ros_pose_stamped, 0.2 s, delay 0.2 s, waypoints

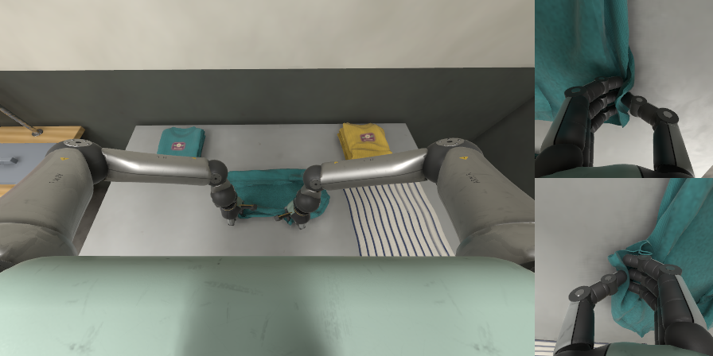R 369 -113 817, 8 3 -100, 91 40 8, 0, tips 0 -4 138, 23 8 143, 0 13 144, -23 10 143. L 385 133 816, 7 0 -100, -99 14 -7, 0, tips 0 4 139, 23 -10 143, 0 -13 145, -23 -9 143. Base. Head 0 60. Camera 121 0 1586, 50 0 -87, 0 -100 0
right_pose: {position: {x: 0.3695, y: -0.1125, z: 0.8167}, orientation: {x: 0.547, y: 0.836, z: 0.035, w: 0.024}}
right_gripper: {position: 0.0000}
right_thumb: {thumb_x: 0.0000, thumb_y: -0.0043, thumb_z: 0.1381}
right_index: {index_x: 0.0230, index_y: 0.0078, index_z: 0.1426}
right_middle: {middle_x: 0.0000, middle_y: 0.0128, middle_z: 0.1440}
right_ring: {ring_x: -0.0230, ring_y: 0.0098, ring_z: 0.1432}
left_pose: {position: {x: 0.3853, y: 0.1328, z: 0.8160}, orientation: {x: -0.657, y: 0.753, z: -0.023, w: 0.023}}
left_gripper: {position: 0.0000}
left_thumb: {thumb_x: 0.0000, thumb_y: 0.0044, thumb_z: 0.1386}
left_index: {index_x: 0.0230, index_y: -0.0101, index_z: 0.1435}
left_middle: {middle_x: 0.0000, middle_y: -0.0129, middle_z: 0.1446}
left_ring: {ring_x: -0.0230, ring_y: -0.0093, ring_z: 0.1434}
base: {forward: 0.0000, left: 0.0000, turn_left: 0.000}
head: {pan: 0.001, tilt: 1.050}

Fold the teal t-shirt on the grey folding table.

right_pose: {position: {x: 0.3702, y: -0.1124, z: 0.8141}, orientation: {x: 0.548, y: 0.836, z: 0.034, w: 0.023}}
right_thumb: {thumb_x: 0.0000, thumb_y: 0.0016, thumb_z: 0.1367}
right_index: {index_x: 0.0230, index_y: 0.0050, index_z: 0.1427}
right_middle: {middle_x: 0.0000, middle_y: 0.0060, middle_z: 0.1429}
right_ring: {ring_x: -0.0230, ring_y: 0.0056, ring_z: 0.1424}
left_pose: {position: {x: 0.3870, y: 0.1329, z: 0.8144}, orientation: {x: -0.657, y: 0.754, z: -0.022, w: 0.023}}
left_gripper: {position: 0.0003}
left_thumb: {thumb_x: 0.0000, thumb_y: 0.0005, thumb_z: 0.1382}
left_index: {index_x: 0.0230, index_y: -0.0065, index_z: 0.1432}
left_middle: {middle_x: 0.0000, middle_y: -0.0059, middle_z: 0.1435}
left_ring: {ring_x: -0.0230, ring_y: -0.0066, ring_z: 0.1432}
base: {forward: 0.0007, left: 0.0000, turn_left: 0.000}
head: {pan: 0.002, tilt: 1.047}
